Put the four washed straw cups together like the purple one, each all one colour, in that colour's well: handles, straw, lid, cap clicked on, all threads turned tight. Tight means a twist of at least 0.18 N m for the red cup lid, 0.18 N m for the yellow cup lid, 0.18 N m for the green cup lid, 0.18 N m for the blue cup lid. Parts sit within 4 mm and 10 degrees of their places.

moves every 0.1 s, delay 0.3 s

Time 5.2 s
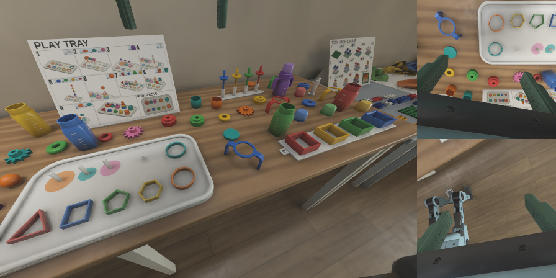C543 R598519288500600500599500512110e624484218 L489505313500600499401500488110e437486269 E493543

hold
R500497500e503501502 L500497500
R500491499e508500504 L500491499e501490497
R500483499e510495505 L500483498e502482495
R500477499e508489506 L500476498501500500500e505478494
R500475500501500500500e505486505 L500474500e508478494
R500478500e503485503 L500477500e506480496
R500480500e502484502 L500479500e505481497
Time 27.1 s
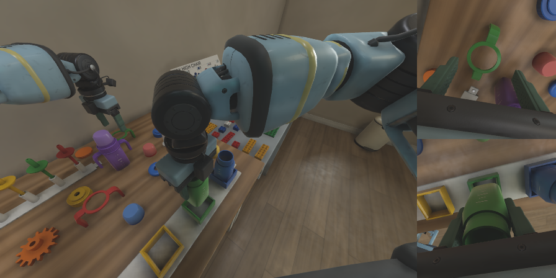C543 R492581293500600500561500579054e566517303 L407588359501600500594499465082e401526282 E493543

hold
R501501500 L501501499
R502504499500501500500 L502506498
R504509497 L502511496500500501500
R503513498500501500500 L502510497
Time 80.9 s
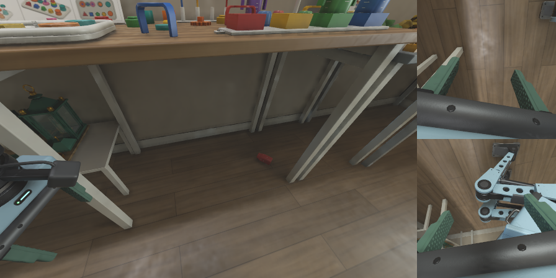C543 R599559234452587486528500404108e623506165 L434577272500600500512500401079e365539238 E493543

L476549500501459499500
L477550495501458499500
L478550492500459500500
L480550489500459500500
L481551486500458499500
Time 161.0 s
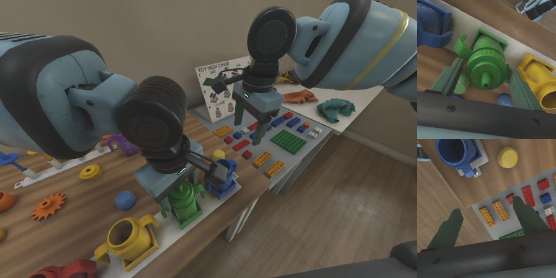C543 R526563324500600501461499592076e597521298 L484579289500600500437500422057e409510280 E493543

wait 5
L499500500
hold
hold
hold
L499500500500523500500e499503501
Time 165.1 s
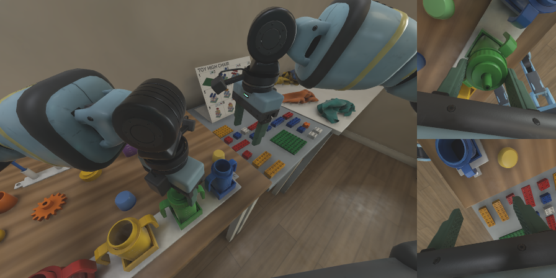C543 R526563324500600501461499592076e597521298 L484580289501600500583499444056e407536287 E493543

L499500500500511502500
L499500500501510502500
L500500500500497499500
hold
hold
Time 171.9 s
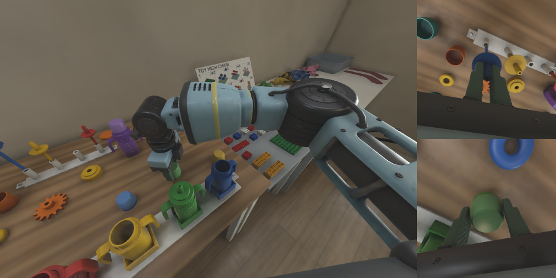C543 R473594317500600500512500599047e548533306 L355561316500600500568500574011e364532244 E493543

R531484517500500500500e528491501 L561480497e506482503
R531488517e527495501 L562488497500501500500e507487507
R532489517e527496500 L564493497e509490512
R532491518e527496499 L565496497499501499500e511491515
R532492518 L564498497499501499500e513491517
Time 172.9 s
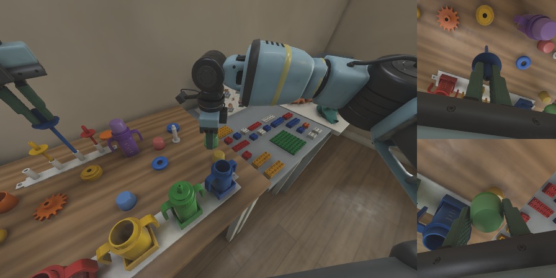C543 R506579335499600500512500599047e577526305 L420544313500600500571500571011e375516256 E493543

R533492518 L565500497500501499500e534487526
R533492518 L564501497500501499500e537486524
R533492517 L564500497500502499500e541488524
R532493517500500499500 L563500497e544490523
R532493518 L564501496500501500500e548491521
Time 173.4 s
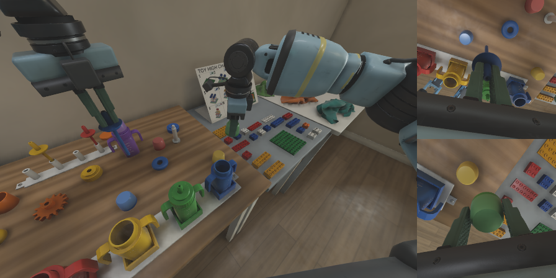C543 R524575345499600501512500599047e588526303 L455544311500600500572500569011e393508270 E493543

R530493516 L564502497e551492518
R528494514 L563503497500501499500e552494515
R522494512500500500500 L559504497500501499500e550496511
R515496509 L553506497e547499508
R507498504 L540509498
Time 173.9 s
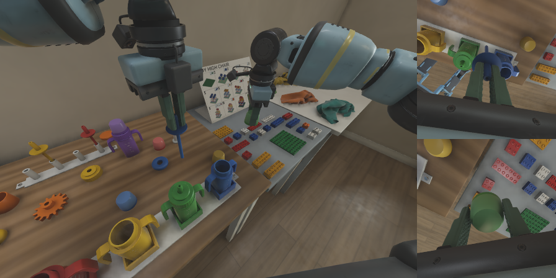C543 R541571354500600501512500599047e595525300 L490545309500600500574500568011e420504281 E493543

L526510499
L512507500
R499500500 L503502500
hold
L500500500500501500500
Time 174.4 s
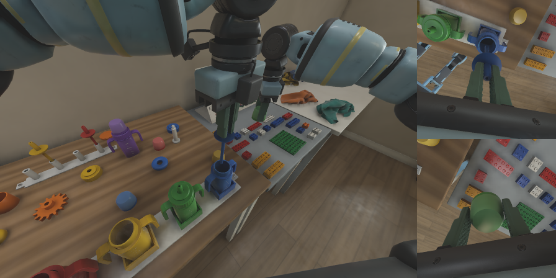C543 R546570356500600500512500599047e596525300 L510549308500600500574500568011e437505284 E493543

hold
hold
L500512500
L501526500
L501535501e497513506
L500537501e497513506
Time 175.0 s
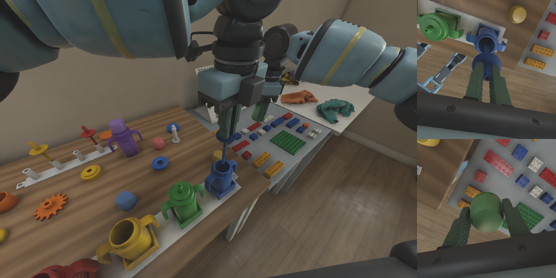C543 R545570356500600501512500599047e596525300 L510550308500600500574500567011e437506284 E493543

L500538500e497516507
L500537500e498517507
L500529500e499513505
L500518500
L500509500
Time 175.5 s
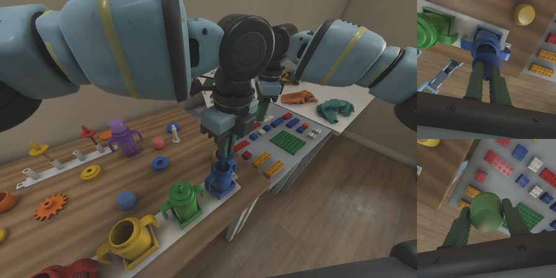C543 R545570356500600501512499599047e596525300 L510569308500600500574500567011e436514288 E493543

L500506500
hold
L500501500
hold
hold
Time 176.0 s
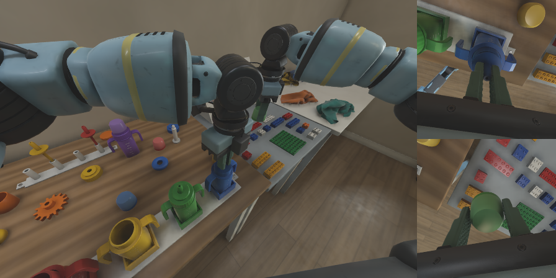C543 R545570356500600501512500599047e596525300 L510577308500600500574500567011e436517289 E493543

L500501500500500500519
hold
hold
hold
L500491500
L500475500
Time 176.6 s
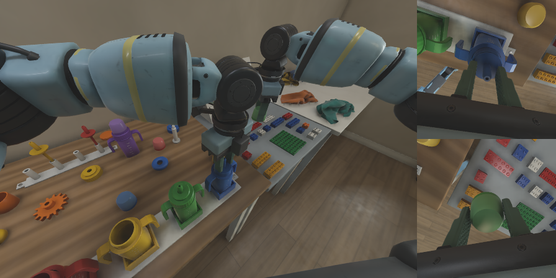C543 R545570356500600500512500599047e596525300 L510578308500600500574500567030e436517289 E493543

R500500500499500500500 L489466504
L470468509e476485492
L453475515e463489491
L444485518e457497491
R496494496500501500500 L441492520e455503490
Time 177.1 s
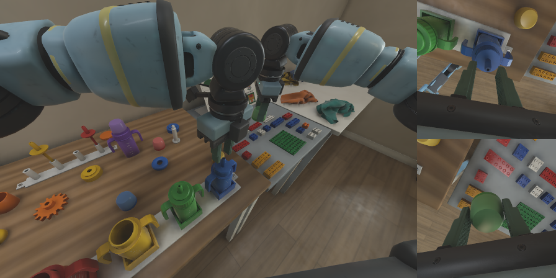C543 R545570356500600500512500599047e595525300 L504565310500600500574500567030e430512287 E493543

R490484488500504500500 L440496520e456506488
R479478477500506500500 L439497519500500501508e461507488
R468481464500509500500 L440498518e462507485
R461487456500511500500 L440499519e466507485
R459492454500512500500 L439500520e470509486
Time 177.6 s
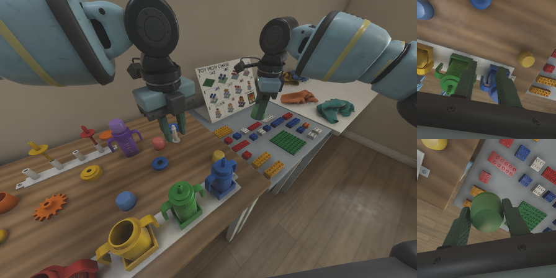C543 R541565351500600500517500599047e595522299 L472560320500600500574500567035e407513280 E493543

R458496454500513501500 L440500520e474507486
R458499453500514501500 L440501520e478506487
R458499453500515501500 L441501520e481507488
R458500453499514500500e473486502 L440503520e484509491
R458501454499514501500e469484501 L440503520e488508493
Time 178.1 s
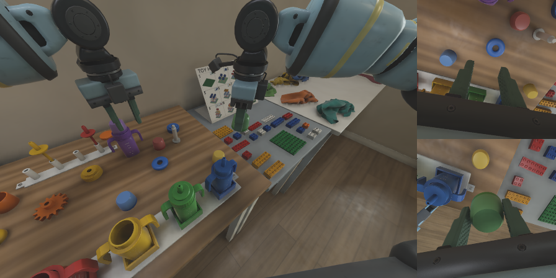C543 R518560326500600500539500592047e589516299 L439560331500600500574500567038e391517272 E493543

R458502454500513501500 L441505520500500500500e492507495
R460503455500512501500 L443509519e495509498
R463503458500510500500 L448512517e498509501
R468504465500508500500 L459515514e500507502
R476506474500506501500 L473518509e499509502
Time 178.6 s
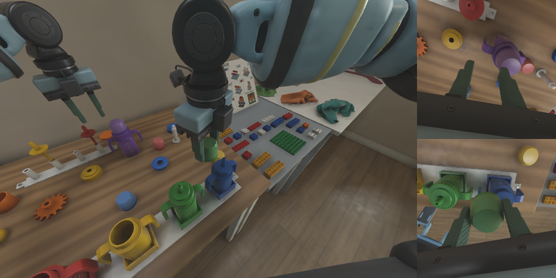C543 R496561301500600500561500579047e572508300 L406563342500600499574500567038e385522270 E493543

R487505485 L487514505
R496503494 L496507503
hold
hold
hold
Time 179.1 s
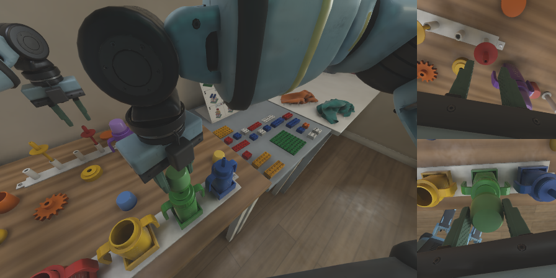C543 R485563288500600500568500573047e560505298 L392570346500600500574500567038e385526271 E493543

R499514500 L499508499
R498527500500500499490 L498516499
R498525500 L498518500
R499515501 L500515500501500499500
R501510500 L500513500
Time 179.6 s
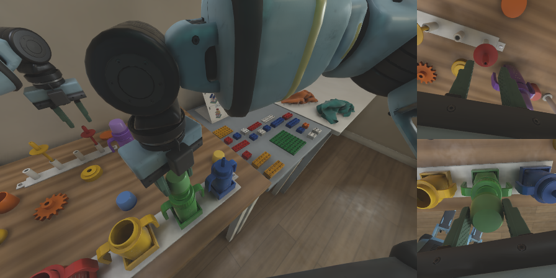C543 R484569288500600500568500573047e559508300 L392574346500600500574501567038e383527270 E493543

R500507500 L500511500
R500506500 L500508500
R500508499 L500505501500500500471
R500508500
R500511500
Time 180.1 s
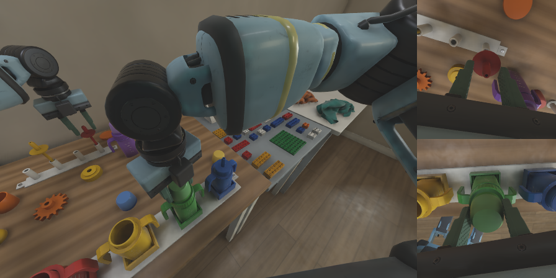C543 R484574289501600500568499573046e558510301 L392580346500600501574499567038e382531270 E493543

R500514500e498503501
R500516500
R500516499
R501515499
R501508499
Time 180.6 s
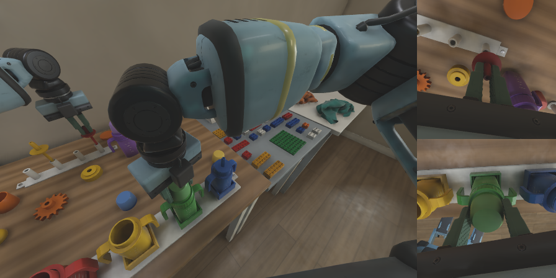C543 R484574289500600500568500573046e558510301 L392581346500600501574499567011e382531270 E493543

R500502499
R500500499
hold
hold
R500500500500500500516
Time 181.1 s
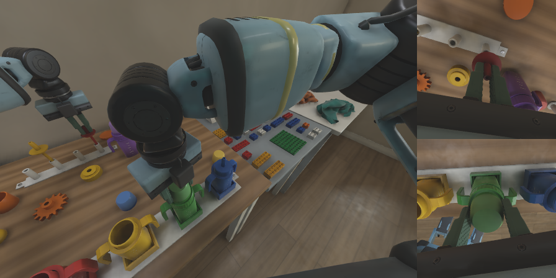C543 R484574288500600500568500573046e558510301 L392581346500600500574500567011e382531270 E493543

hold
hold
hold
R500499500 L500500500
R500487500 L500489500
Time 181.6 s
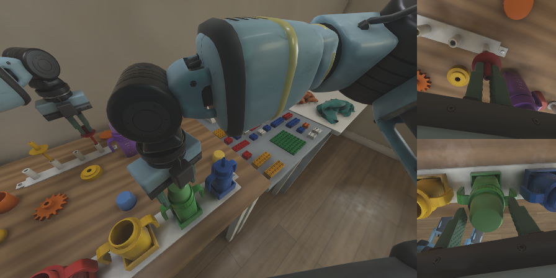C543 R484574288500600500568500573062e558510301 L392581346500600500574500567011e382531270 E493543

R502472501 L500473500
R515468509 L501457499500501500500e508478502
R531474519 L502449498500502500500e511474503
R544485527 L509445497500504500500e513474502
R552495531e552507497 L517448493499507501500
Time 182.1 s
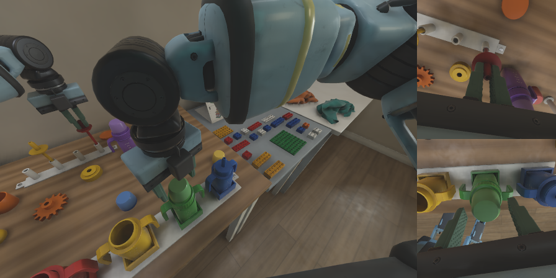C543 R487565290500600500568500573062e562507300 L392570346500600500575499566011e384526270 E493543

R554499532e552510495 L528456488499509501500
R554500532499500500516e550512492 L538465483500510500500
R553500532e545513490 L546478480500511500500
R554499533500501499500e542513488 L550488478500511500500
R554500533e538512486 L552495477500512500500
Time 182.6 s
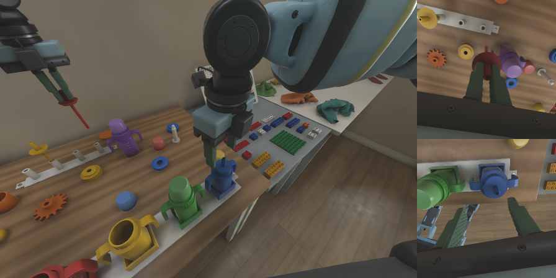C543 R514561306499600499568501573063e589510297 L404544341500600500583500556011e389513269 E493543

R553501532e534511485 L552500477499512500500
R553500533 L553501477499513500500
R553499533 L553501478500513499500
R554500532 L553502478500512499500
R554500533 L553501477499512500500e518493509
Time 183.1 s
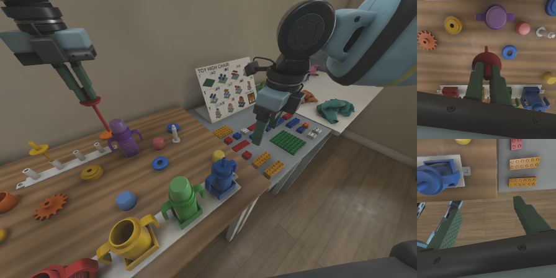C543 R543561324499600500569501573078e610517289 L432541329499600500594501535011e391510269 E493543

R553500533e513506491 L553501477499512500500e522491510
R553500533500500499500e508503494 L553500477500512500500e524492511
R553499533e505503497 L553501477500511499500e526493511
R553500533e501503500 L552502478499510499500e529493511
R550500531500500500500 L550505479499509500500e530495511
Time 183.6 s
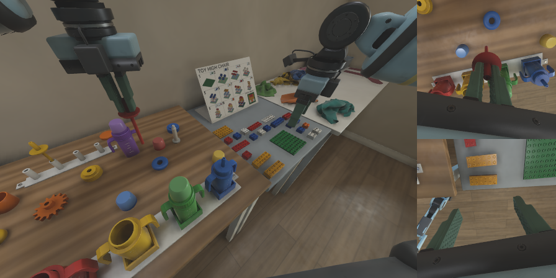C543 R573561342500600500568501573078e619522284 L461541316499600501599501513011e401506274 E493543

R546500529 L546507480500508500500e529496510
R536504523 L534511486500506499500e521500508
R524507517 L521514491500504499500
R511506510 L510511495
hold
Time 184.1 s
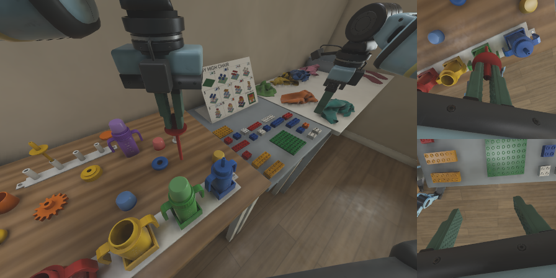C543 R599562357499600499568501573078e618524285 L487544305500600500600500497011e416504279 E493543

hold
hold
hold
L500500501
L500500501
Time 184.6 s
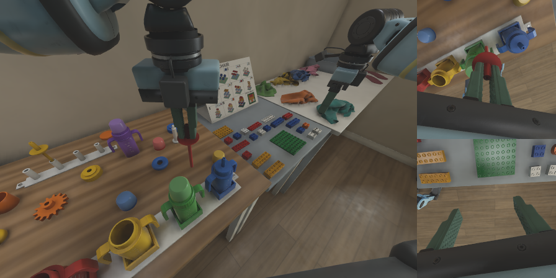C543 R603564360500600500568500573078e617524286 L489547304500600500600500495011e417505280 E493543

hold
hold
B500500502
B499500508
B498500519
B498500531
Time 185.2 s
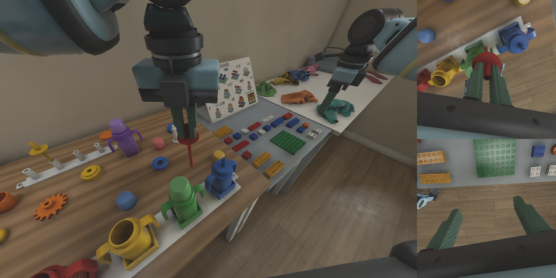C543 R602564360500600500568500573078e617524286 L489547304500600500600500495011e417505280 E493543

L499500500 B497499542
R499500501 B496499551
B495500559
B495500566
B495499572
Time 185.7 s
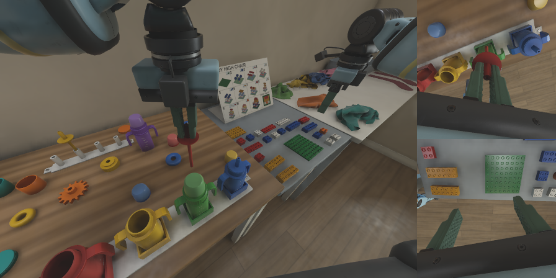C543 R602564360500600500568500573078e617524286 L489547304500600500600500495011e417505280 E493543

B494499575
B494499577
B494499577
B494499576
B494499572
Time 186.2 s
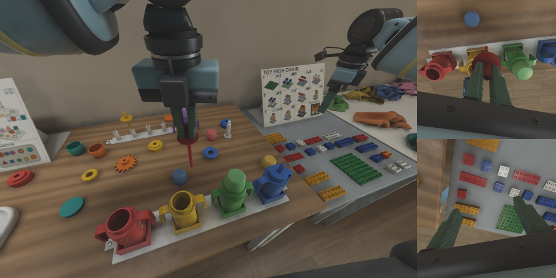C543 R602564360500600500568500573078e617524286 L489547304500600500600500495011e417505280 E493543

B495499567
B496499559
B496499551
B497500542
B498500532
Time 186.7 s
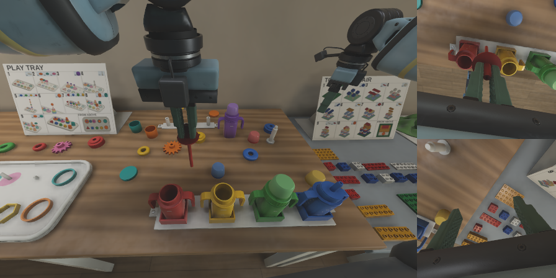C543 R602564360500600500568500573078e617524287 L489547304500600500600500495011e417505281 E493543

B498500521
B499500509
R501500500500500500500
hold
hold
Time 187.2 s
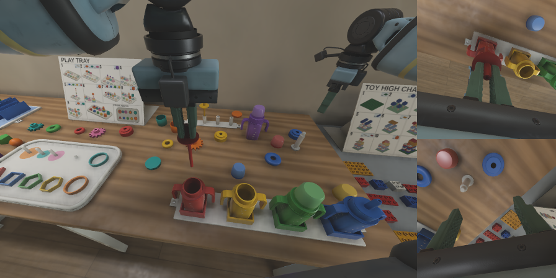C543 R602564360500600500568500573078e617524286 L489547304500600500600500495011e417505281 E493543

hold
hold
hold
R498509510 L500501496
R496519519 L501502491
R495532523 L501502488
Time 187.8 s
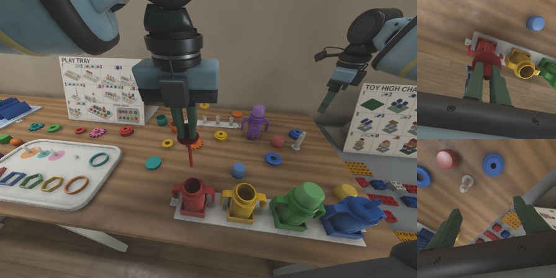C543 R602564360500600500568500573078e617524287 L489547304500600500600500495011e417505280 E493543

R495541521 L501502485
R497549514 L502503483
R499549507e499519503 L502504484
R501539502 L501504489
R500525500 L500504493
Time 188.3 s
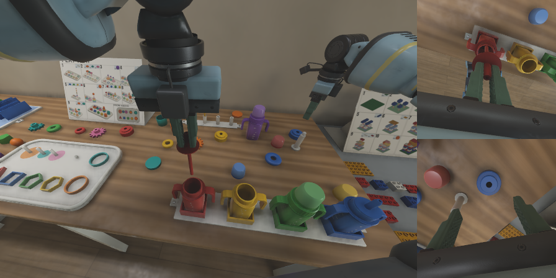C543 R600582370500600499569501573078e609533294 L490548297500600500600500495011e416505280 E493543

R499512500
hold
R500500500 L500500500
hold
hold
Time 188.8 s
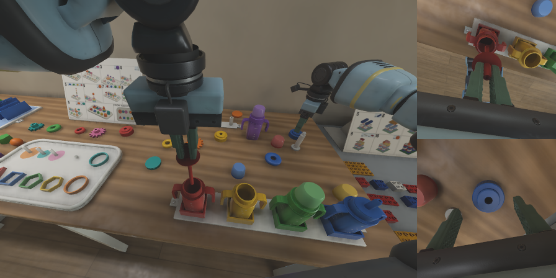C543 R600594370500600500569500573078e610537294 L490550294500600500600500495011e415505280 E493543

hold
hold
R501500499
hold
R500500500
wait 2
R501514502 L500511500e499502501
R501526503 L501523500e498507503
R501523502 L500533500e498513506
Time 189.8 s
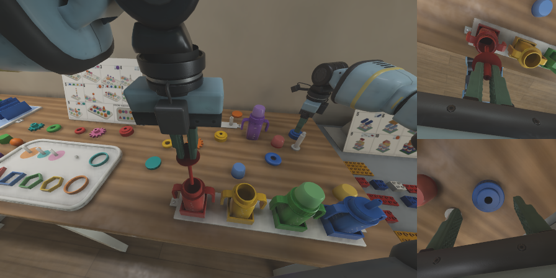C543 R600594370500600500569500573078e610537294 L490550294500600500600500495011e415505280 E493543

R501513501 L500537500e498517508
R500509500 L500538500e498518508
R499511500 L500537500e499517507
R500509500 L500528500e499513505
R500504500500499500475 L500517500e500508503
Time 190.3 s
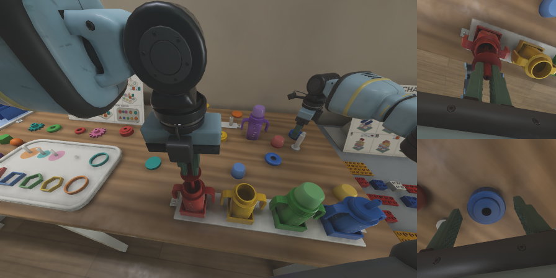C543 R601604371500600500569500573078e609542295 L490567294500600500600500495011e414512283 E493543

R500502500 L500510500e500503501
R500501500 L500506500e500503501
hold
L500501500
hold
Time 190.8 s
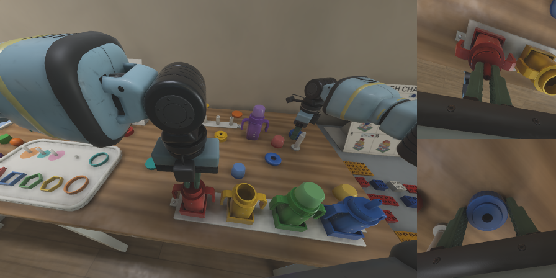C543 R601607371500600500568500573057e609543296 L490577294500600500600500495011e414516285 E493543

hold
hold
hold
L500501500500500500519
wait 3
R500494500 L501491500
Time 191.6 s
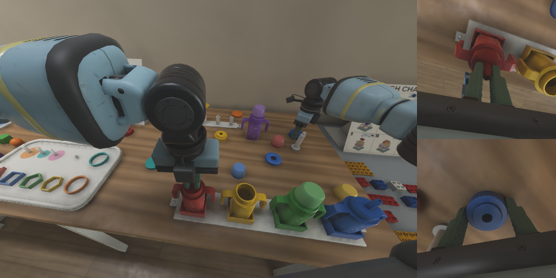C543 R601607371500600500568500573057e609543295 L490577293500600500600500495026e414516285 E493543

R500482500500499500500 L500475500
R500469499500493500500 L489467505500498500500
R500460499500484500500 L469470515500494500500e476489486
R498456495500478500500 L453479523499490500500e464495482
R495457488500474500500 L445488526499487500500e460503481
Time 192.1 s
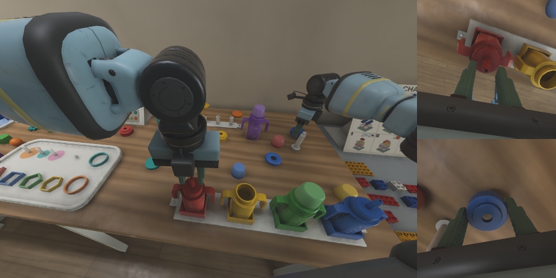C543 R601599371500600500565500576057e609540295 L489568294500600500600500496030e412513283 E493543

R492465477499471500500 L443494527500486500500e461507480
R490474467499469500500 L443496528500485500500e465507480
R487483461499467500500 L443498528500484501540e470507481
R486488459499466500500 L442499528500483501540e474508482
R485491459499465500500 L443500528500483501540e478509484
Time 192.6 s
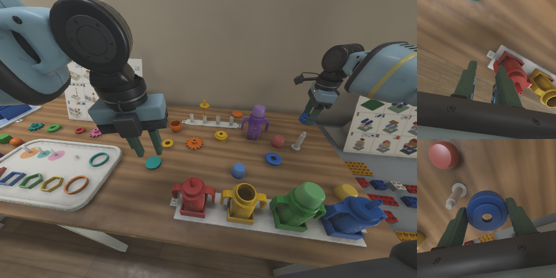C543 R598579362500600501520499598057e617531288 L460562308501600499598499520030e392514272 E493543

R485490458499464500500 L443499528501483500500e482507486
R485490457499464500500 L443499528501482500500e486506489
R485491457499465500500 L443500528500482501500e491504492
R484491458498465500500 L443501528500483501500
R484491458498466500500 L444501528500484501500
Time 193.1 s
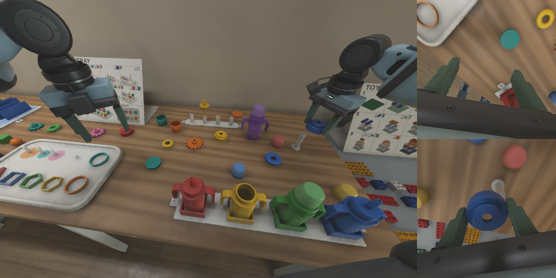C543 R589573339500600501454499589057e630531275 L428561324501600500586499551078e381519264 E493543

R484490458499467500500e510499484 L443502529501484500500
R485490457499469500500e509499485 L443503529501485500500
R486491460499473500500e507498487 L447505526500487501500
R487492464499478501500 L453507524500489501500
R489493469498483501500 L461509522501491501500
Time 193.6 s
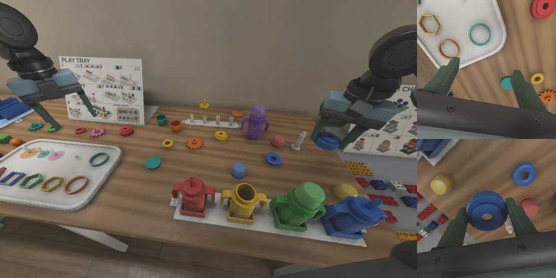C543 R581567315501600501410500544057e636531266 L396562339501600499566500575078e380522265 E493543

R491495475498487500500 L471511517501494501500
R493497483499492500500 L482511511501496501500
R496498492 L493506505
L500501502500500500500
R500500500500500500500
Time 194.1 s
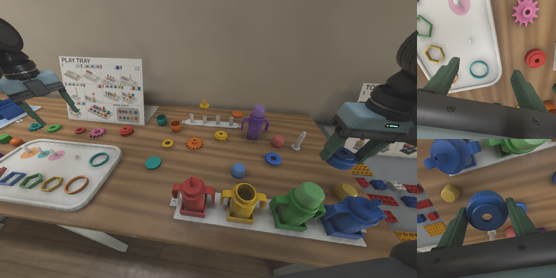C543 R575564300500600500401500515057e638531262 L376567348500600499554500584078e388525273 E493543

hold
B500501497
B501505485
B502512467
B503517451
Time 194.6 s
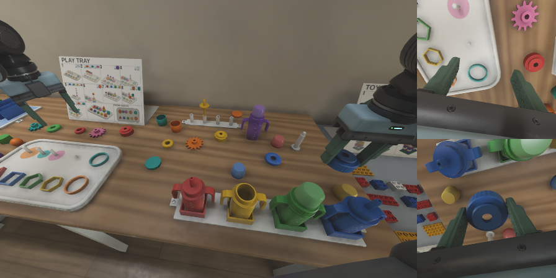C543 R575564300500600500401500515057e638530262 L376568348500600499554500584078e388525274 E493543

B504520442
B504521442
B503518449
B502513462
B501506482
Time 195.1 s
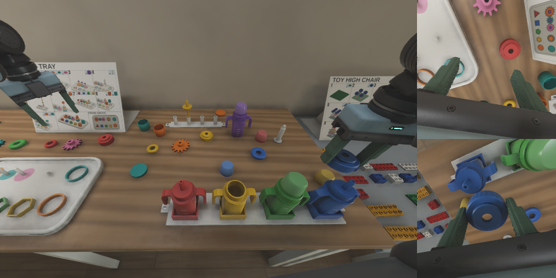C543 R575564300500600500401500515057e638530262 L376568349500600499554500584078e389525274 E493543

hold
hold
hold
hold
L499516500500497500500
